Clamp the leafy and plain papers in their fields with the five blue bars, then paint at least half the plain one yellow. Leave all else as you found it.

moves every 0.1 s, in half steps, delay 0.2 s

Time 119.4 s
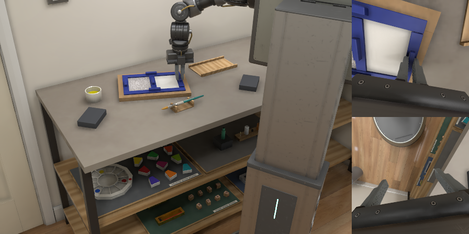C533 R625684579500600500412500547110e669572583 L505711642500600500599500516011e558612641

hold
hold
L500510500
L500514500
L500520500
L500526500
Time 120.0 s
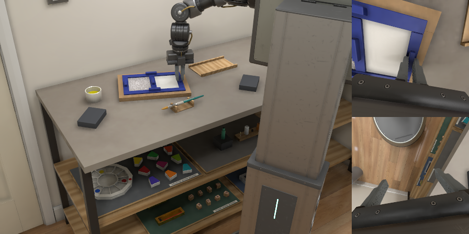C533 R625684578500600500412500547110e669572583 L505711642499600500599501516011e558612641

L500528500
hold
L500520500
L500510500
L500504500
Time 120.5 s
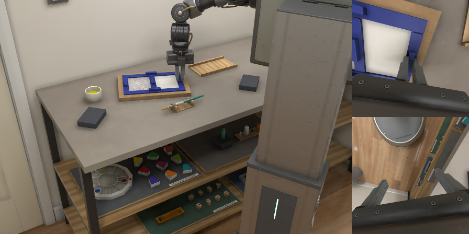C533 R625684578500600500412500547110e669572583 L505711642499600501599501515011e558612641

L500498500
hold
hold
L500498500499500498517
hold
hold
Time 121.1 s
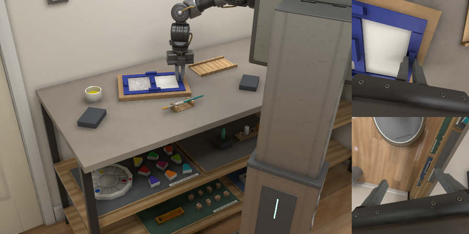C533 R625684579500600500412500547110e669572583 L505711642500600500599500515011e558612641

hold
L499496498
L499478498
L499458498500498500505
L502440495501492502500
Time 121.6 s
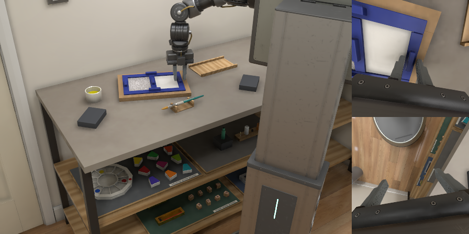C533 R625684579500600500412500547110e669572583 L505710642500600500599500515028e558611642

L504432488501486504500
L504456482503476508500
L504484477503468509500
L504498475503466509500
L504502475503466509500
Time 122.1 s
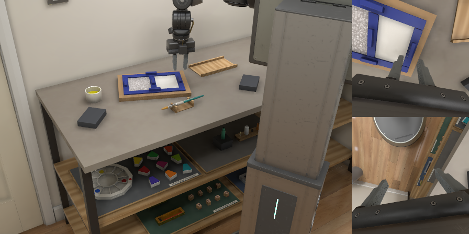C533 R625684579500600500412500547110e669572583 L505697639496600502595503530033e563602643

L503502473503466509500
L505500473504466511500
L505498473504464511500
L506498475505466509500
L505500473505466509500
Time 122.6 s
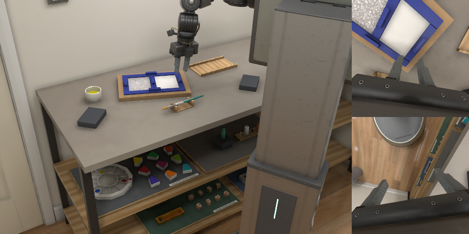C533 R625684579500600500412500547110e669572583 L506697632486599503580510559033e572604641

L503500473504466511500
L505500473504466511500e534504488
L505500473503466509500e528504490
L505498473503466509500
L502498471504466511500
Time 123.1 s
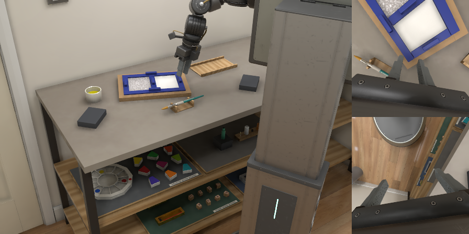C533 R625684579500600500412500547110e669572583 L507697625476597501555513582033e580605638

L505500473504466511500
L505500473503466509500
L505498473503466509500
L504500471503464509500
L504500471503464509500
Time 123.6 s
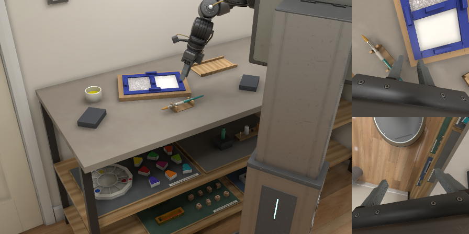C533 R625684579500600500412500547110e669572583 L508696618467594495525513596033e588608634

L504498471504466511500
L507498472506466511500
L507498472506466511500
L506500470503466509500
L504500471503466509500
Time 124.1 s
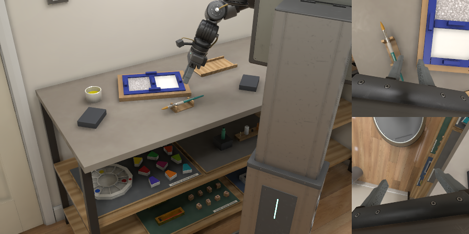C533 R625684579500600500412500547110e669572583 L510696610461591488490509599033e595611629

L504500471503464509500e511498496
L507500472503466509500
L508498474503468509500
L506498475503470509500
L503498480502478506500
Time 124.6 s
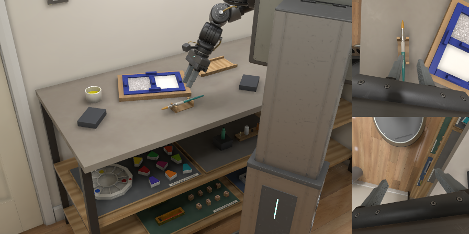C533 R625684579500600500412500547110e669572583 L511696602459588478459504591033e597612627

L504500488501486504500
L502500495
L501500497500498500500
hold
L500500500
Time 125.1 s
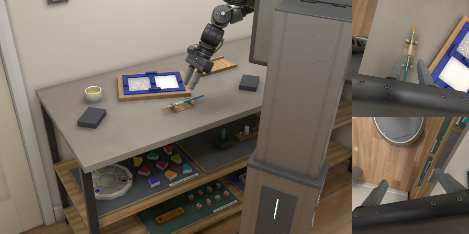C533 R625684579500600500412500547110e669572583 L512696598458587473445500584033e598612627

L498502501
L492516496
L486532490
L480548486
L475558484
L475552484
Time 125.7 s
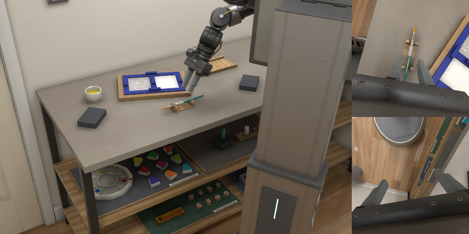C533 R625684579500600500412500547110e669572583 L510701597459587473445500584033e595619626

L481542488500500500500
L486530490
L491522493
L496512495
hold
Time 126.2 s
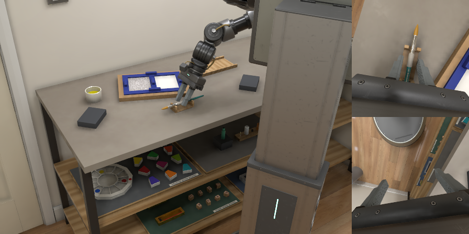C533 R625684579500600500412500547110e669572583 L504713593459587472445500583033e590630623

L500500500
hold
L500500500500500500467
hold
hold
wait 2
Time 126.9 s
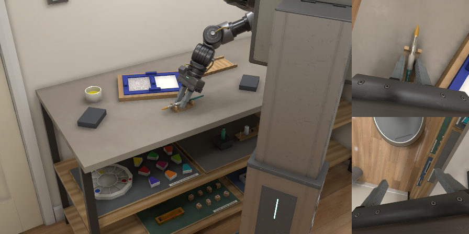C533 R625684579500600500412500547110e669572583 L504714593459587473445500584013e590630623

hold
L500496500
L500478500
L498458501
L488440507503494497500
L472432512506490494500e441436560
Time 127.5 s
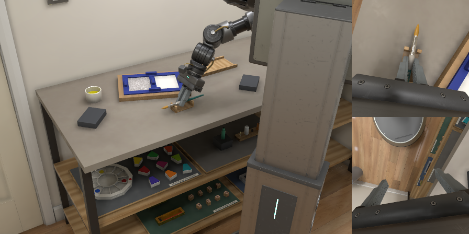C533 R625684579500600500412500547110e669572583 L504710593459587473445500584012e590627625

L454446521510484488500
L438468529515478482500
L429480534516476479500
L429482534518476481500
L432482529519476482500
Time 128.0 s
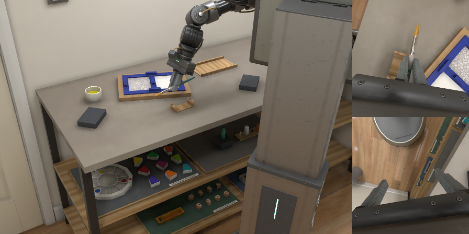C533 R625684579500600500412500547110e669572583 L493697599472593476434499575012e561611641

L429480528520476484500
L429480528520476484500
L427480528522476484500
L426482525522476486500
L427484522523476487500
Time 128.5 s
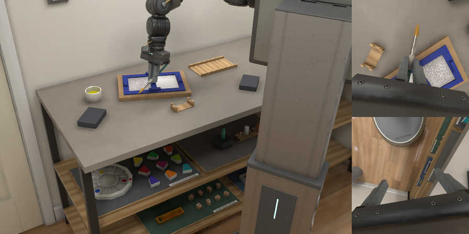C533 R625684579500600500412500547110e669572583 L474692607492599489418500558012e524598642

L427482522524476489500
L428480520524478489500e394450447
L430482517524478491500e395454440
L427486516525476493500e407476438
L426486514525476493500e419482434
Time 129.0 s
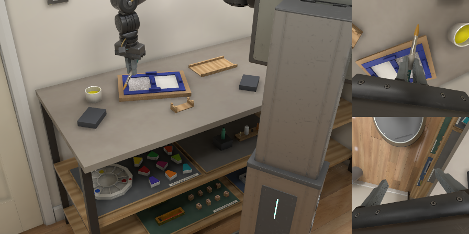C533 R625684579500600500412500547110e669572583 L453687614504599510408500538012e494587629

L428484513525476493500e422478432
L430486513526476495500e431490427
L431486510526476497500
L431486510525476499500
L433486509525476499500
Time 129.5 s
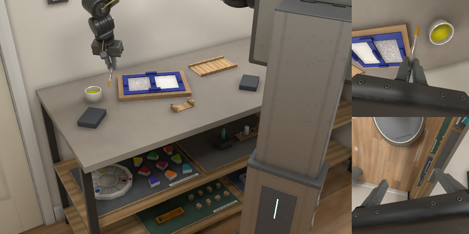C533 R625684579500600500412500547110e669572583 L433684618506594534401500516012e474584610

L437488508525478499500
L444492505523480500500
L463506505515486501500
L482518504507494502500
L494514502
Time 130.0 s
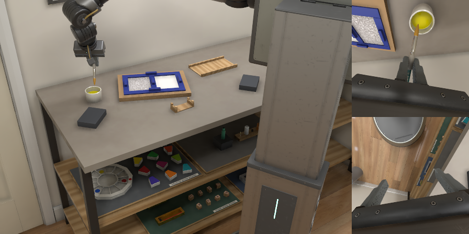C533 R625684579500600500412500547110e669572583 L417681620498584554400500496012e464588595

hold
hold
L502500499
L502502499
L500516500
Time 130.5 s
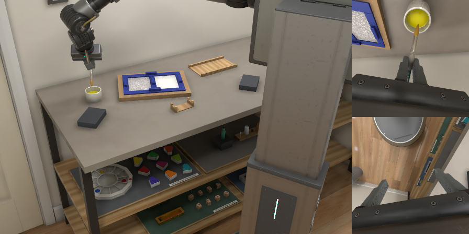C533 R625684579500600500412500547110e669572583 L415684620497583556400500494012e463589593

L500532500
L502546499500498500500
L501550497
L501542497
L502526499
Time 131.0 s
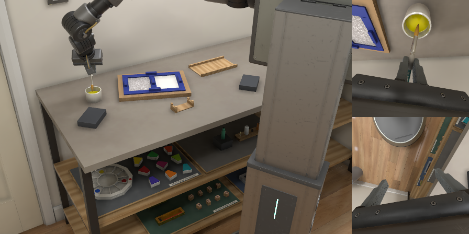C533 R625684579500600500412500547110e669572583 L415692620496583556400500494012e461593588

L502496499500500500500
L502466499
L503436501
L512424504
L545444512
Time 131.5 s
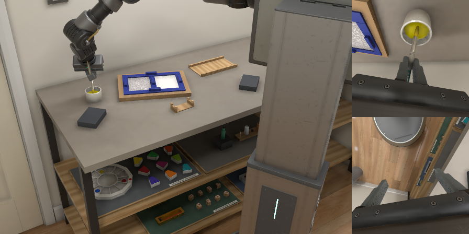C533 R625684579500600500412500547110e669572583 L415692620496583556400500493012e462591591

L576470521
L592488526
L599498526
L599500526e539470550
L599498526e543470548
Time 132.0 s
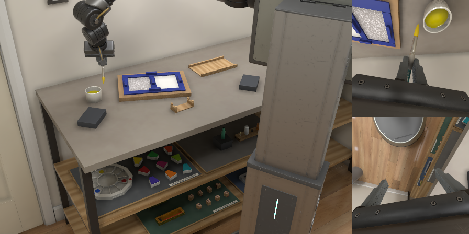C533 R625684579500600500412500547110e669572583 L432682624496583556400499493012e474582610

L599498526
L598500524
L599500526
L596500525
L596500525
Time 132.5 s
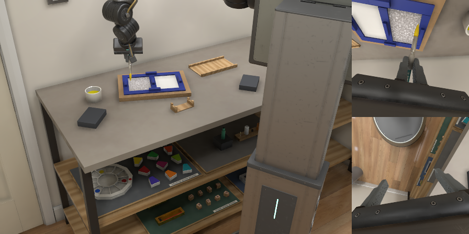C533 R625684579500600500412500547110e669572583 L459682631496583556400500493012e486575622

L592504524
L570524517
L542544510
L517550505
L503546501
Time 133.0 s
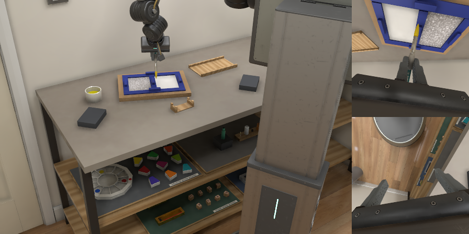C533 R625684579500600500412500547110e669572583 L482685637496583556400500493012e493575628

L499534498
L501518497
L502506499
hold
hold
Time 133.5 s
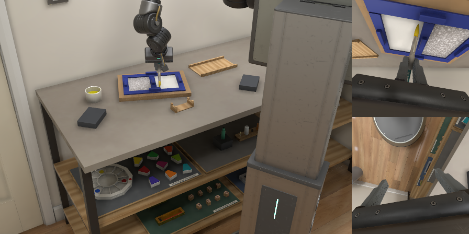C533 R625684579500600500412500547110e669572583 L483695637496583556400500494012e489581626

hold
hold
L500502500
hold
L499502498
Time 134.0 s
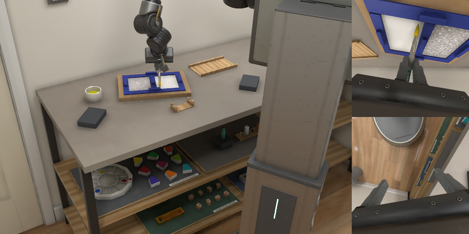C533 R625684579500600500412500547110e669572583 L483695637496583556400500494012e489581626

L499504498
hold
L500504500
hold
L502498499
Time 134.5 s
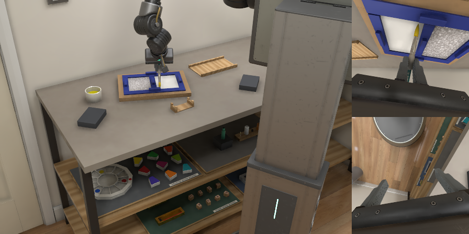C533 R625684579500600500412500547110e669572583 L483696637496583556400500494012e489581625

L500498500
hold
hold
hold
hold
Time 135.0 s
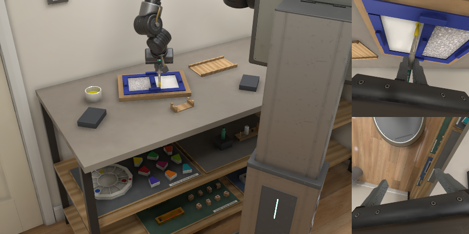C533 R625684579500600500412500547110e669572583 L483696637496583556400500494012e489581625

L501500502
L497500516
L494500530
L495500538
L495500540502500499500
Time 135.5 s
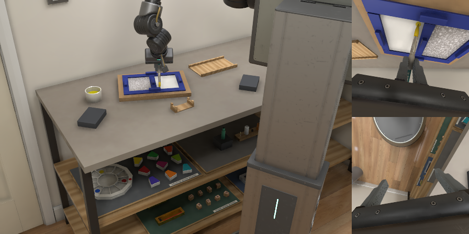C533 R625684579500600500412500547110e669572583 L482696640496583556400500494012e491581627

L495502540
L495502538
L493502539
L493500541
L493502541
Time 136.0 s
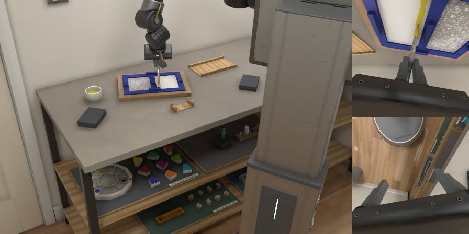C533 R625684579500600500412500547110e669572583 L481696650497583556400501494012e495579630

L493502541
L493500541
L494500536
L504500524
L517502507
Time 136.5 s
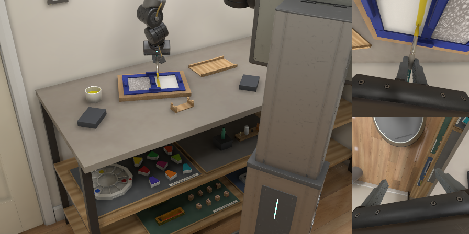C533 R625684579500600500412500547110e669572583 L479696661497583556400501494012e499579632

L516502486500500500500
L512500468
L507500459
L505500460
L505500460
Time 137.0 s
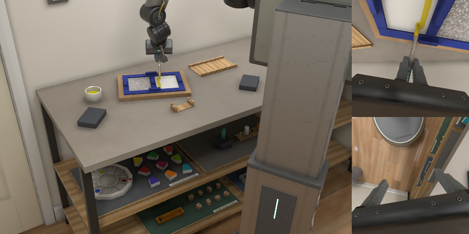C533 R625684579500600500412500547110e669572583 L482696659497583556400500494012e499578632

L507502459
L507500459
L507500461
L507500461
L507502459
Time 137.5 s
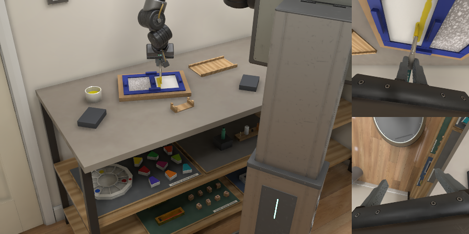C533 R625684579500600500412500547110e669572583 L484696648497583556400500494012e495579629

L507502459
L509500465
L514500480
L516502498
L511502519
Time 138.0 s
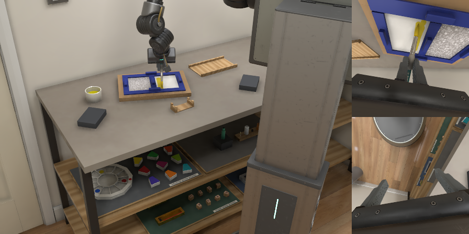C533 R625684579500600500412500547110e669572583 L486696638497583556400500494012e490582626

L501500533
L493500541
L492502541
L493500541
L493500541
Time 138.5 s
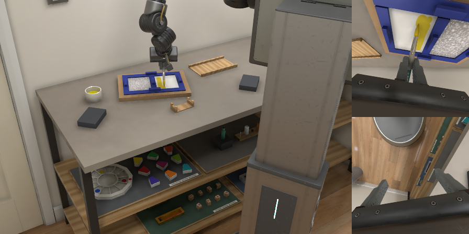C533 R625684579500600500412500547110e669572583 L487696645497583556400501494012e495579630

L493500539
L495500538
L493500541
L493500541
L495500540
